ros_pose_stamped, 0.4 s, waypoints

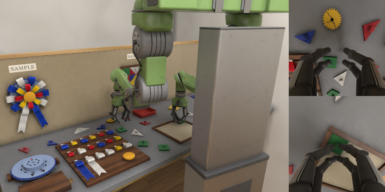R 438 -165 887, 0 1 -100, -73 -68 0, 8, tips 18 -12 146, 18 12 146, -18 5 145, -18 -5 145. L 545 164 907, 0 0 -100, 20 -98 0, 31, tips 18 24 147, 18 -24 146, -18 -24 146, -18 23 146. Base. Camera -634 553 1452, 86 -40 -31, -41 -91 0
right_pose: {position: {x: 0.4378, y: -0.1647, z: 0.8874}, orientation: {x: -0.916, y: 0.401, z: 0.002, w: 0.002}}
right_gripper: {position: 0.0081}
right_thumb: {thumb_x: 0.0184, thumb_y: -0.0118, thumb_z: 0.1461}
right_index: {index_x: 0.0184, index_y: 0.0122, index_z: 0.1457}
right_middle: {middle_x: -0.0184, middle_y: 0.0054, middle_z: 0.1452}
right_ring: {ring_x: -0.0184, ring_y: -0.0054, ring_z: 0.1453}
left_pose: {position: {x: 0.5452, y: 0.1642, z: 0.9066}, orientation: {x: 0.995, y: 0.101, z: 0.001, w: 0.002}}
left_gripper: {position: 0.0314}
left_thumb: {thumb_x: 0.0184, thumb_y: 0.0238, thumb_z: 0.1467}
left_index: {index_x: 0.0184, index_y: -0.0236, index_z: 0.1463}
left_middle: {middle_x: -0.0184, middle_y: -0.0236, middle_z: 0.1463}
left_ring: {ring_x: -0.0184, ring_y: 0.0233, ring_z: 0.1463}
base: {forward: 0.0000, left: 0.0000, turn_left: 0.000}

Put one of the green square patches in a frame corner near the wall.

right_pose: {position: {x: 0.4384, y: -0.1651, z: 0.8873}, orientation: {x: -0.916, y: 0.401, z: 0.002, w: 0.002}}
right_gripper: {position: 0.0000}
right_thumb: {thumb_x: 0.0184, thumb_y: -0.0069, thumb_z: 0.1442}
right_index: {index_x: 0.0184, index_y: 0.0042, index_z: 0.1427}
right_middle: {middle_x: -0.0184, middle_y: -0.0016, middle_z: 0.1422}
right_ring: {ring_x: -0.0184, ring_y: 0.0016, ring_z: 0.1423}
left_pose: {position: {x: 0.5440, y: 0.1638, z: 0.9119}, orientation: {x: 0.993, y: 0.114, z: 0.001, w: 0.002}}
left_gripper: {position: 0.0315}
left_thumb: {thumb_x: 0.0184, thumb_y: 0.0236, thumb_z: 0.1461}
left_index: {index_x: 0.0184, index_y: -0.0240, index_z: 0.1464}
left_middle: {middle_x: -0.0184, middle_y: -0.0240, middle_z: 0.1464}
left_ring: {ring_x: -0.0184, ring_y: 0.0237, ring_z: 0.1464}
base: {forward: 0.0001, left: 0.0000, turn_left: 0.000}
